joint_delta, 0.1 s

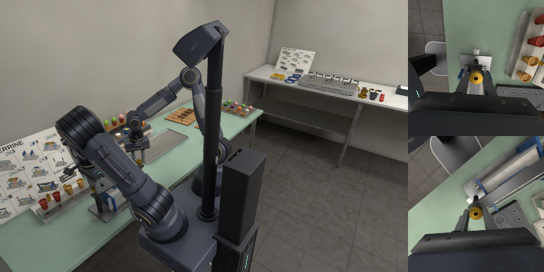R joints -14 35 19 105 -34 57 -96, 408 -38 154, 0 1 -100, 50 86 0, 31. L joints 3 21 11 113 -30 53 116, 407 205 154, 0 0 -100, 100 0 0, 30. Torso joints 580. Base. Camera -411 613 888, 48 -72 -50, -82 -57 3

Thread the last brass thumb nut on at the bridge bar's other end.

R500503498503497494503469 L500503498503497493502470 B500500500
